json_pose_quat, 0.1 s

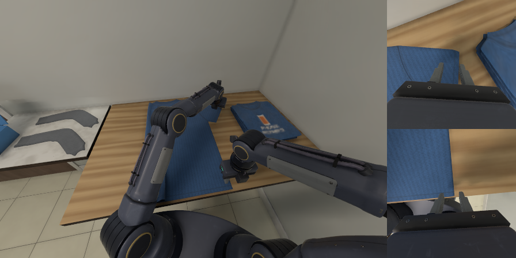R 285 -98 54, 1 0 -100, 32 -95 0, 36. L 752 -19 56, 59 -13 -80, -22 -98 0, 39. Base. Head 10 46. Camera 52 13 555, 68 12 -72, 17 -99 0
{"right": {"position": [0.285, -0.098, 0.054], "rotation": [0.002, 0.986, 0.164, 0.006], "gripper": 0.036}, "left": {"position": [0.752, -0.019, 0.056], "rotation": [0.033, 0.943, -0.105, 0.314], "gripper": 0.039}, "base": [0.000, 0.000, 0.000], "head": [0.173, 0.801]}

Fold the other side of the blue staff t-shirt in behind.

{"right": {"position": [0.280, -0.089, 0.045], "rotation": [0.001, 0.984, 0.177, 0.001]}, "left": {"position": [0.766, -0.021, 0.045], "rotation": [0.034, 0.941, -0.104, 0.321]}}
